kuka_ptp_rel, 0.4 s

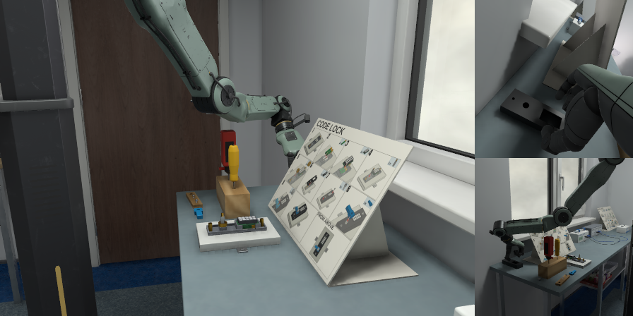R joints -23 33 53 -34 -107 134, 629 87 54, 15 -10 -98, -37 -93 3, 38, tips 19 17 139, 20 96 140, 8 52 90, -13 49 79. Torso joints 720. Base. Camera -116 -800 398, 47 85 -24, 87 -49 -1

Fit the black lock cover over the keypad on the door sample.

PTP_REL {A1 1.15, A2 4.39, A3 -12.72, A4 0.83, A5 7.84, A6 3.98}
GRIP(37.6)
